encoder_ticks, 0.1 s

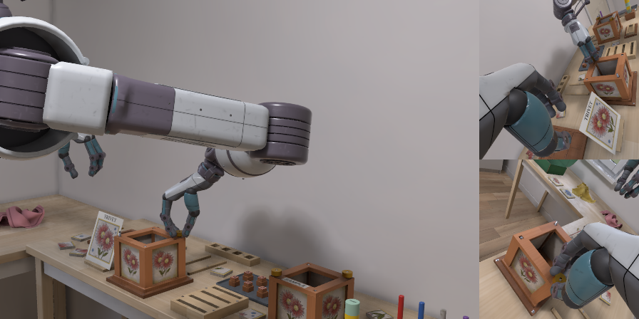R joints 88 21 -100 90 114 -56 -65, 551 127 151, -1 0 -100, -52 85 1, 11, tips 21 44 152, 34 74 154, 8 77 154. L joints 133 111 -129 121 104 -51 -40, 434 473 272, 13 -12 -98, -71 68 -18, 36, tips 22 -30 153, 34 -86 155, 9 -86 154. Torso joints 562. Base. Camera -370 -1225 652, 63 76 -18, 77 -64 2
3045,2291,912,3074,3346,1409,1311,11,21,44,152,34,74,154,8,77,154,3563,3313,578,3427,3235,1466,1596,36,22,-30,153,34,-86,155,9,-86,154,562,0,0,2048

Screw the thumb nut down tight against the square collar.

3082,2331,858,3159,3239,1577,1585,0,25,70,141,31,60,149,8,62,148,3564,3312,580,3426,3235,1465,1597,36,22,-30,153,34,-86,155,9,-86,154,561,0,0,2048
